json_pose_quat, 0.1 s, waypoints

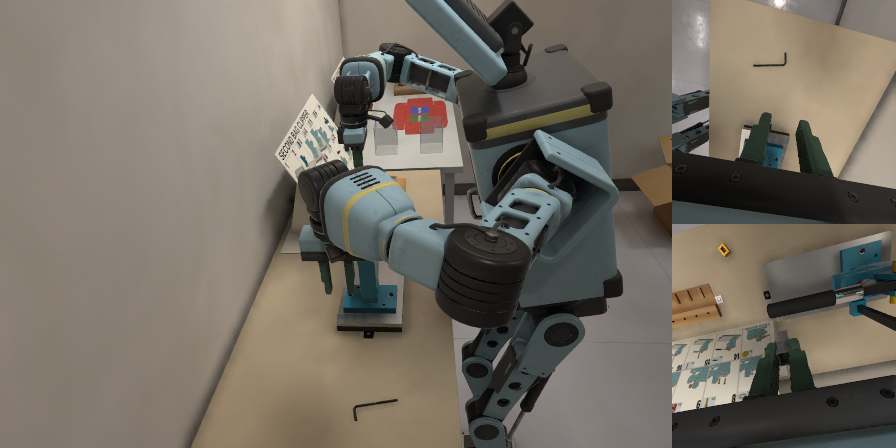R 379 -128 306, 0 0 -100, -1 100 0, 12. L 366 342 291, 0 0 -100, 100 0 0, 30. Base. Camera 208 1034 851, 18 -84 -52, -98 -15 -11
{"right": {"position": [0.379, -0.128, 0.306], "rotation": [0.001, 0.003, -1.000, 0.002], "gripper": 0.012}, "left": {"position": [0.366, 0.342, 0.291], "rotation": [0.001, -0.706, -0.708, 0.001], "gripper": 0.030}, "base": [0.000, 0.000, 0.000]}

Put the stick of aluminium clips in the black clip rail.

{"right": {"position": [0.382, -0.078, 0.331], "rotation": [-0.002, 0.001, -1.000, 0.001], "gripper": 0.000}, "left": {"position": [0.367, 0.341, 0.291], "rotation": [0.000, -0.706, -0.708, 0.001]}}
